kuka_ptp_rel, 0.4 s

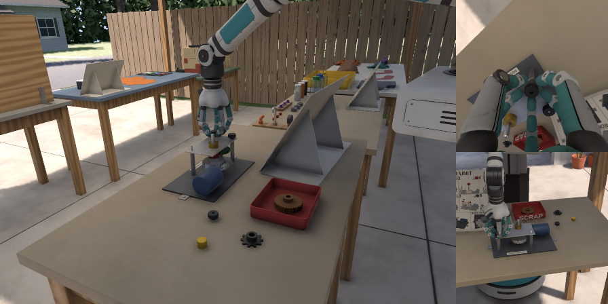R joints -3 65 61 0 54 168, 749 36 108, 0 0 -100, -96 -27 0, 34, tips 0 -26 146, 24 -7 146, 14 20 146, -15 20 146, -24 -8 146. Torso joints 832. Camera 44 775 438, 61 -70 -37, -76 -65 -3

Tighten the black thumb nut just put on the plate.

PTP_REL {A1 0.08, A2 0.12, A3 -0.24, A4 0.47, A5 0.30, A6 -37.43}
SET_thumb({thumb_x 0.0, thumb_y 1.1, thumb_z 0.6})
